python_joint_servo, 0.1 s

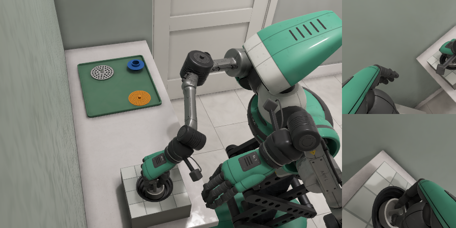R joints 119 -13 -92 65 -109 85 -108, 539 197 76, -1 -9 -100, 100 9 -2, 0, tips 14 36 124, 16 58 125, 7 45 63, -10 43 56, -22 42 51. L joints 151 78 -79 99 96 -111 22, 400 397 326, 0 0 -100, -100 0 0, 96, tips 15 12 123, 21 -106 124, 4 -106 125, -13 -107 122, -28 -104 102. Torso joints 162. Base. Camera 648 807 1014, -16 -69 -71, -98 19 4
right.servo_j([2.085, -0.227, -1.607, 1.141, -1.908, 1.482, -1.877])
right.gripper.move(0.000)
right.move_thumb(0.014, 0.036, 0.124)
right.move_index(0.016, 0.058, 0.125)
right.move_middle(0.007, 0.045, 0.063)
right.move_ring(-0.010, 0.043, 0.056)
right.move_little(-0.022, 0.042, 0.051)
left.servo_j([2.629, 1.366, -1.374, 1.733, 1.671, -1.931, 0.390])
left.gripper.move(0.096)
left.move_thumb(0.015, 0.012, 0.123)
left.move_index(0.021, -0.106, 0.124)
left.move_middle(0.004, -0.106, 0.125)
left.move_ring(-0.013, -0.107, 0.122)
left.move_little(-0.028, -0.104, 0.102)
torso.move(0.162)
base.move(0.000, 0.000, 0.000)

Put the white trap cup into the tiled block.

right.servo_j([2.072, -0.226, -1.620, 1.150, -1.917, 1.471, -1.865])
right.move_thumb(0.016, 0.048, 0.121)
right.move_index(0.018, 0.047, 0.121)
right.move_ring(-0.010, 0.044, 0.056)
right.move_little(-0.021, 0.042, 0.051)
